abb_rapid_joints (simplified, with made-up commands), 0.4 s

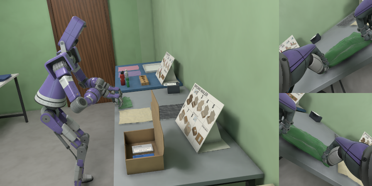R joints 46 37 -62 123 -12 -79 70, 446 -88 22, 26 -1 -97, 97 -1 26, 0, tips 13 43 123, 22 52 125, 4 55 125, -13 54 122. L joints 35 31 -49 123 -14 -75 57, 448 85 21, 26 0 -97, -97 1 -26, 0, tips 14 -40 123, 21 -52 126, 4 -55 125, -13 -55 122. Torso joints 443. Base. Camera 483 -2033 779, 7 94 -33, 99 -10 -9
T_ROB_R: MoveAbsJ [46.1,37.3,-61.6,123.4,-11.8,-78.7,70.3], v10, fine, tool0;
T_ROB_R: g_MoveTo 0.0;
T_ROB_R: Set_thumb [13.5,43.3,123.0];
T_ROB_R: Set_index [21.6,51.8,125.4];
T_ROB_R: Set_middle [3.7,55.1,124.7];
T_ROB_R: Set_ring [-12.9,54.3,121.6];
T_ROB_L: MoveAbsJ [35.4,31.0,-48.6,122.9,-14.1,-74.5,57.4], v10, fine, tool0;
T_ROB_L: g_MoveTo 0.0;
T_ROB_L: Set_thumb [13.7,-39.8,123.3];
T_ROB_L: Set_index [21.5,-52.4,125.7];
T_ROB_L: Set_middle [3.8,-55.0,125.0];
T_ROB_L: Set_ring [-13.3,-55.1,121.9];
Set_torso [443.2];
Set_base [0.0,0.0,0.0];

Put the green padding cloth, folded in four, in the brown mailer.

T_ROB_R: MoveAbsJ [46.0,37.3,-61.6,124.0,-11.8,-79.3,70.1], v10, fine, tool0;
T_ROB_R: g_MoveTo 25.3;
T_ROB_R: Set_thumb [15.1,26.9,124.2];
T_ROB_R: Set_index [21.1,66.1,125.9];
T_ROB_R: Set_middle [4.1,66.8,125.1];
T_ROB_R: Set_ring [-12.4,66.7,122.1];
T_ROB_L: MoveAbsJ [35.2,31.1,-48.6,123.5,-14.1,-75.0,57.4], v10, fine, tool0;
T_ROB_L: g_MoveTo 25.6;
T_ROB_L: Set_thumb [14.8,-26.8,124.4];
T_ROB_L: Set_index [21.0,-66.6,125.4];
T_ROB_L: Set_middle [4.1,-67.1,125.6];
T_ROB_L: Set_ring [-12.4,-67.2,121.9];
Set_base [-0.1,0.1,0.0];
